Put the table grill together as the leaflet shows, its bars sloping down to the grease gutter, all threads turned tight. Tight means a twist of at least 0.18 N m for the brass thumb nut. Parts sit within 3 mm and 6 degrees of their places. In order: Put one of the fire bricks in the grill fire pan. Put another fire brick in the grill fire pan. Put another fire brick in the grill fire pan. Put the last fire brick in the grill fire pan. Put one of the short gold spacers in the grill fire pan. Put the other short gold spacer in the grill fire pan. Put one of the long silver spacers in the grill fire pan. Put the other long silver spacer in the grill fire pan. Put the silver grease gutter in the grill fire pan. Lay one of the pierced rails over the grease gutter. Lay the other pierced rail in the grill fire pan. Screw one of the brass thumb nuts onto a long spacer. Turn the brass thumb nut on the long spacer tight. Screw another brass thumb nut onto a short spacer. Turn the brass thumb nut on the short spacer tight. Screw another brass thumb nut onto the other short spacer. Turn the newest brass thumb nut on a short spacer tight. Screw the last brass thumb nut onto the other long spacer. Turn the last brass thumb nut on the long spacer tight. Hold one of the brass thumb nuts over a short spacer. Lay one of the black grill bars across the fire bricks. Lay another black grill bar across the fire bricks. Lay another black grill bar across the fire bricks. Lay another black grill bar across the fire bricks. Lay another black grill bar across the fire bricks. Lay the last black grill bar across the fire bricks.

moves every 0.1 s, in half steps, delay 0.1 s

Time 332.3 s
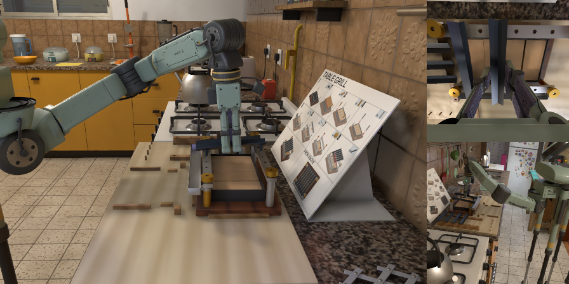C520 R512570448509600501503500400025e444540505

R500510500
R502512501
R502512501
R500508500
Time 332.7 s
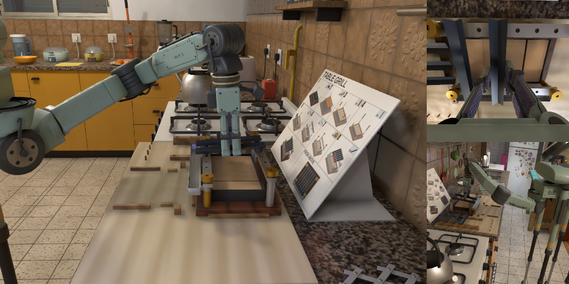C520 R512572448509600501503500400025e444542505

hold
hold
R500502500500500500510
R500502500500500500508
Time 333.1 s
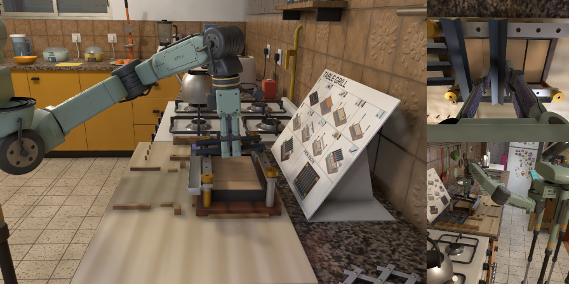C520 R512573448509600501503500400025e444542505

hold
hold
hold
hold
R500490500
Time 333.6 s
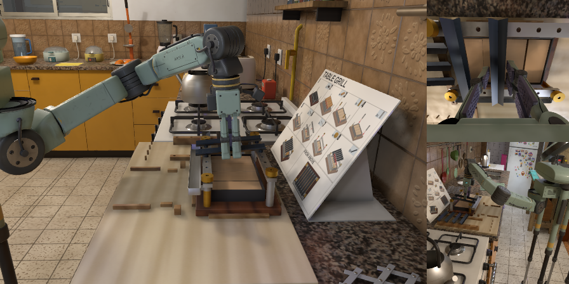C520 R512573448509600501503500400033e444542505

R500470500e497480492
R497452510500492500500e493470492
R491442529500476500500e483464498
R486454552500458500500e469470511
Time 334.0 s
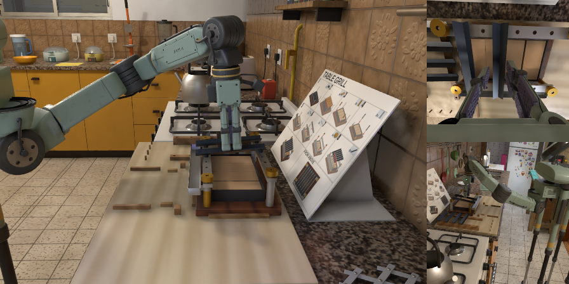C520 R512565451509600501510500401033e442537504

R482476569500444500500e458478523
R479500579500436500500e454488532
R478510581500432500500e453492534
R478516581500432500500e454496532
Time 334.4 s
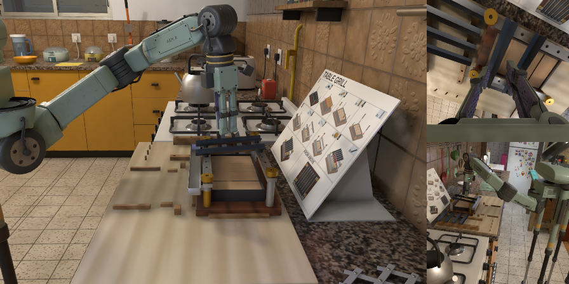C520 R508563466508600505552500414033e433534511

R479518579502434501500e454496528
R477520583502432501500e455496526
R477520583500432500500e456498524
R477522578500434500500e457500522
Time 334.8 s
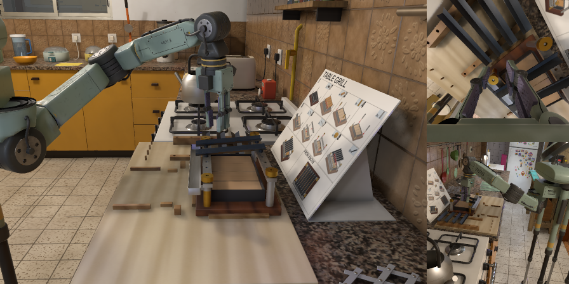C520 R503566482505600508585500447033e423533516

R476526580500432500500e459500522
R479532575500438500500e465504520
R482540569500444500500e467508519
R485546553502456501500
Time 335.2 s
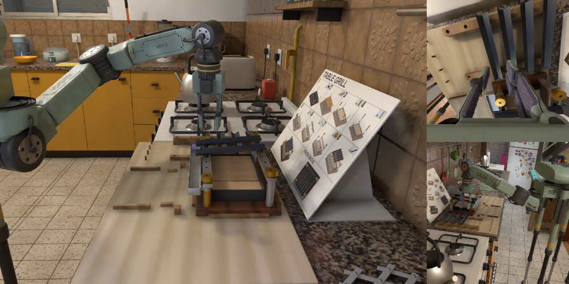C520 R499573498501600509599500490033e415535521

R490544531502472501500
R495532513500488500500
R497514505500496500500
R499504502
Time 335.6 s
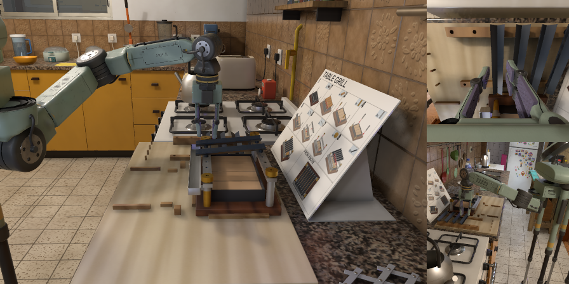C520 R497580503500600509600500503033e413537523

hold
hold
hold
R500516500
R500534500
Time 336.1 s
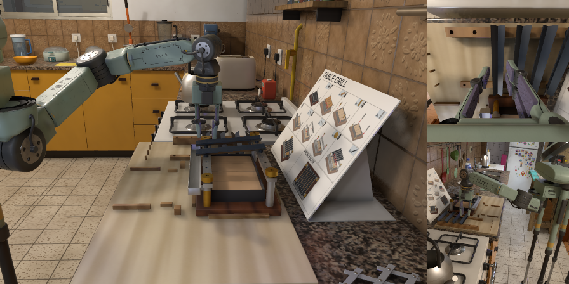C520 R497580502500600509600500503033e413538523

R499544502e496516507
R500538500500500500481e497512505
R500522500e498506504
hold
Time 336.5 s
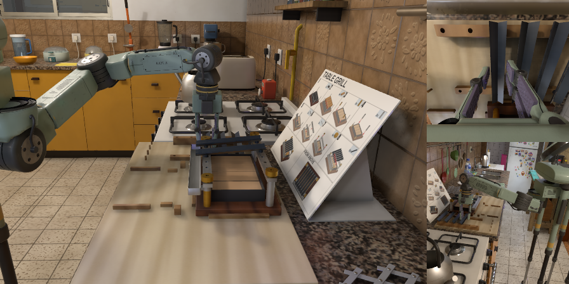C520 R497588503499600510600500503030e413541524

hold
hold
hold
hold
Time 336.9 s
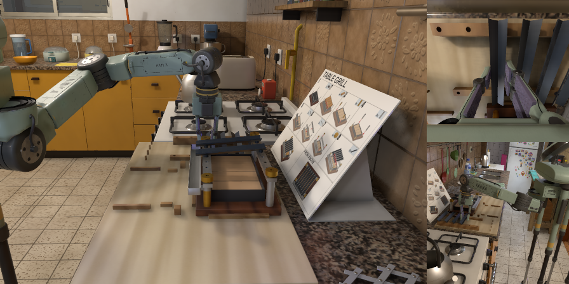C520 R498588503500600510600500503025e413540524

hold
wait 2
R500496500
R500482500
R500466500
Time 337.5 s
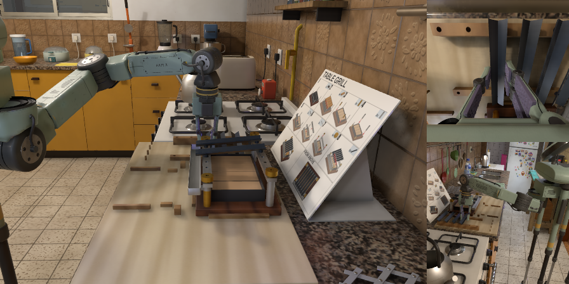C520 R497588503500600509600500503025e413540524

R500450500
R499436497e503470486
R502412492500504500500e508458477
R504394484500510500500e513452471
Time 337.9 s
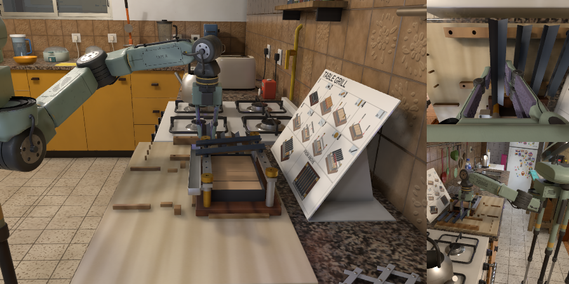C520 R497577502500600509600500503025e413534521

R508390468500520500500e520454466
R512400452500532500500e530460464
R515426433500544500500e537472465
R517452421500552500500e538484470
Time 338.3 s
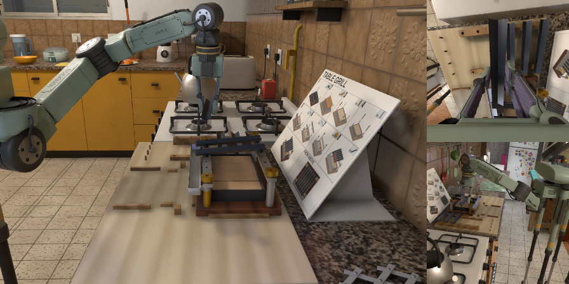C520 R499555495502600509599500485025e419526514

R520478411500556500500e541494474
R520496411500558500500e543502478
R521506409500558500500e545510479
R521510409500558500500e546512477
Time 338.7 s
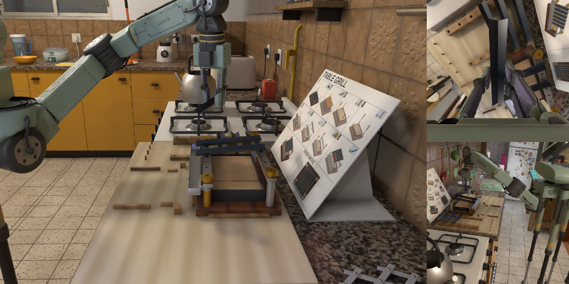C520 R503551477505600508585500448025e428526509

R521510409500558500500e547512475
R521510409498558499500e546512472
R522510407498560499500e548512469
R521514409498558499500e547514466
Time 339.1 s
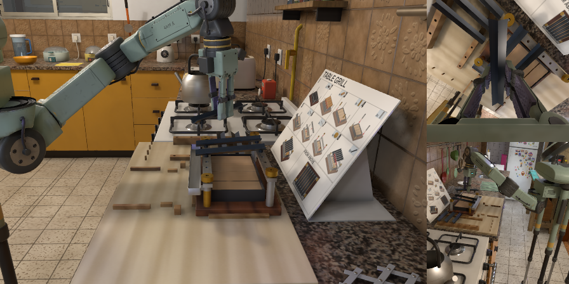C520 R507553458507600506557500418025e437529503

R519516408500558500500e549516463
R520522411500558500500e549520463
R517534421500552500500e544524469
R514546435497542501500e536530478
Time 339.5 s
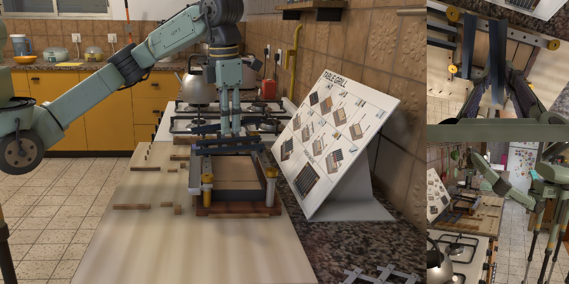C520 R511557439509600503518501402025e447532495

R509550462498524499500e522528493
R504542484498510499500e508522506
R499526497
hold
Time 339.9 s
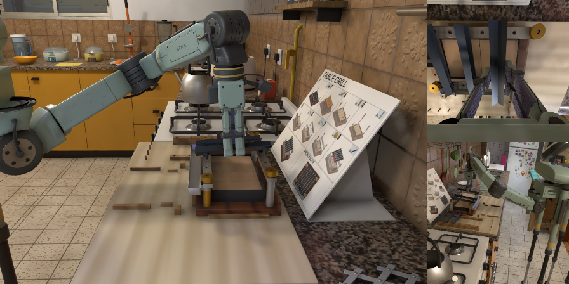C520 R513567432509600500503500400025e450537495

hold
hold
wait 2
R502504501
R502508501
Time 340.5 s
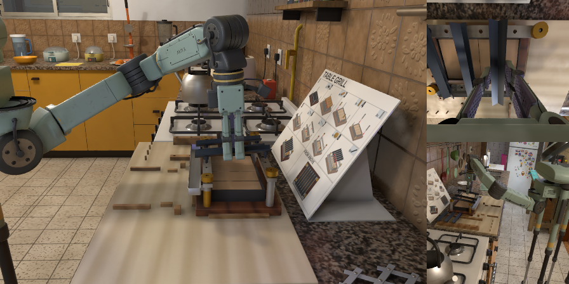C520 R513567432509600500503500400025e450537495

R500510500
R500510500
R500510500
R500510500
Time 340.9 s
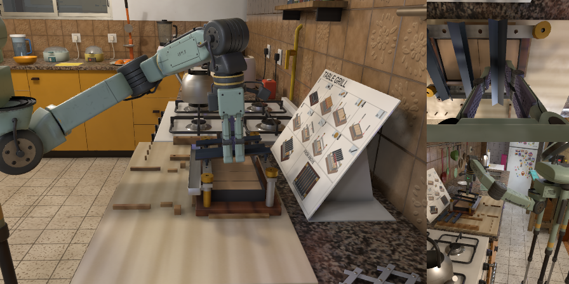C520 R513570432509600500503500400025e450539496

R500510500
R500512500
R500512500
R500510500
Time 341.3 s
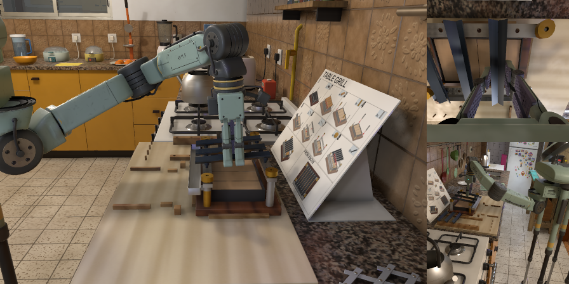C520 R513572432509600500503500400025e451540497

hold
hold
hold
R500500500
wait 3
R500500500500500500510
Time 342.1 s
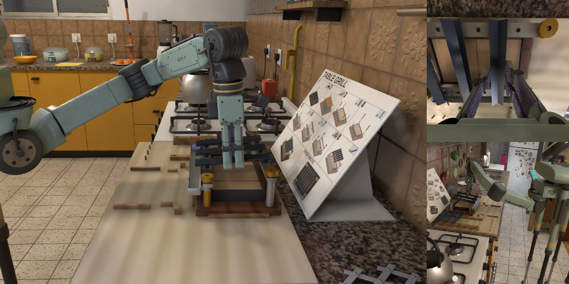C520 R513573432509600500503500400025e451540497

R500500500500500500508
hold
hold
hold
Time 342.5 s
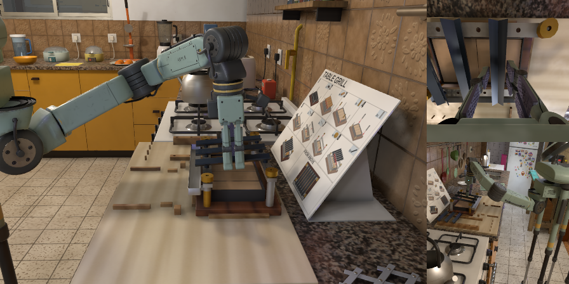C520 R513573432509600500503500400033e451540497

hold
R500494500
R500476500
R501458507500494500500
R500444525500482500500
R499448549500468500500e475468509
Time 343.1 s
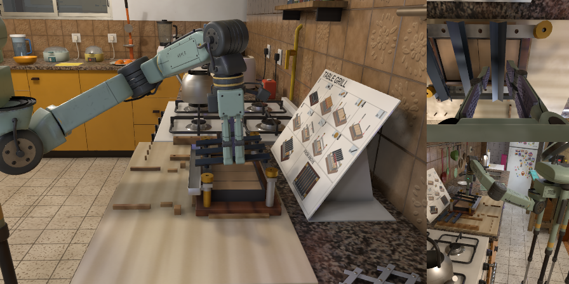C520 R513567433509600500506500400033e450537496

R496466572500454500500e465472524
R495486588500444500500e459484535
R494502592500442500500e460494538
R495510595502440501500e460496538
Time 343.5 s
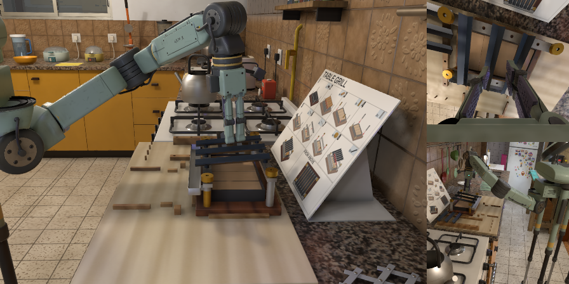C520 R512561448509600503538499408033e442533502

R494512592502442501500e462496534
R494512594502440501500e461498531
R494514594500440500500e462500530
R495514595500440500500e465500527
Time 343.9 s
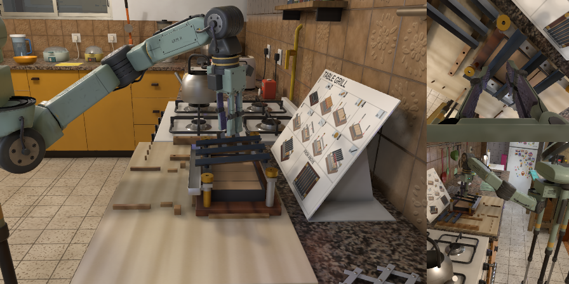C520 R511563467506600507573500431033e434533509

R495514590500442500500e469500524
R495516590502442501500e471502521
R494520592502442501500e472504519
R494528589500444500500e474508520
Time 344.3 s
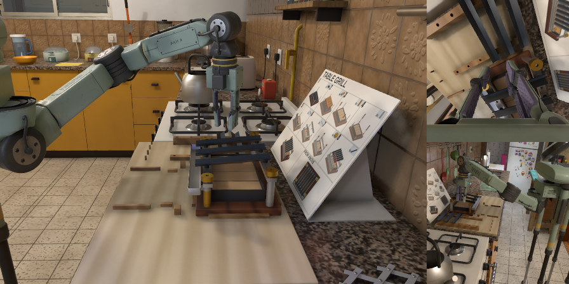C520 R510566486503600509594500467033e428534514

R495538579500448500500e478512520
R496544563500458500500
R499544540502474501500
R500534518502488501500
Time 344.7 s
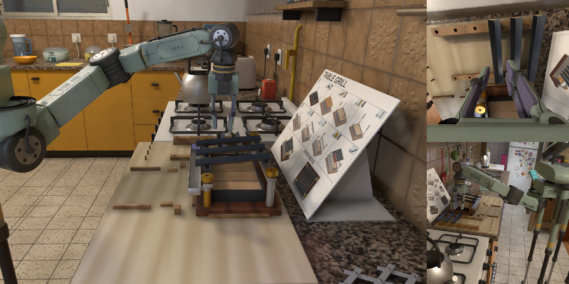C520 R509574501500600508600500500033e425537517

R500520504
hold
hold
R500518500
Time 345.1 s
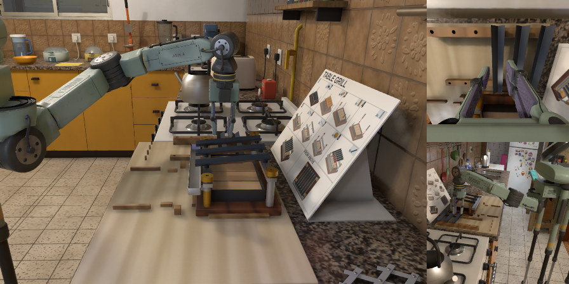C520 R509578503499600509600501503033e425538518

R500536500
R499544502e493516510
R500536500499500497481
R500522500
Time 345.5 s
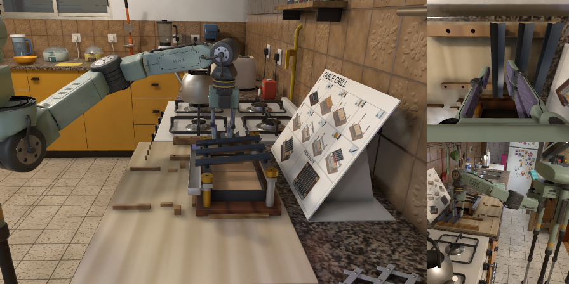C520 R509584503499600509600500503033e424541520

R500508500500500500500
hold
R500500500
hold
